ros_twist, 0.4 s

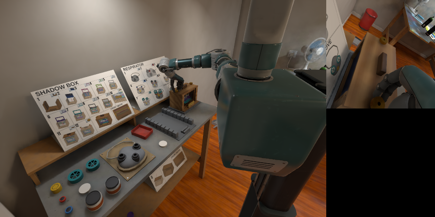R 335 -630 1008, 2 0 -100, -68 -73 -1, 18, tips 15 30 124, 24 63 125, 6 64 125, -10 41 57, -21 40 52. Base. Camera 168 385 1447, 22 -84 -50, -97 -23 -4

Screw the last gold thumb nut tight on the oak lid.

twist: {linear: {x: -0.002, y: 0.000, z: 0.000}, angular: {x: 0.02, y: 0.00, z: -2.09}}
gripper: {position: 0.004}
thumb: {thumb_x: -0.002, thumb_y: -0.020, thumb_z: 0.006}
index: {index_x: 0.002, index_y: 0.011, index_z: 0.002}
middle: {middle_x: 0.000, middle_y: 0.009, middle_z: 0.005}
ring: {ring_x: 0.000, ring_y: 0.000, ring_z: 0.000}
little: {little_x: -0.001, little_y: 0.002, little_z: -0.002}
cmd_vel: {linear: {x: 0.000, y: 0.000}, angular: {z: 0.000}}
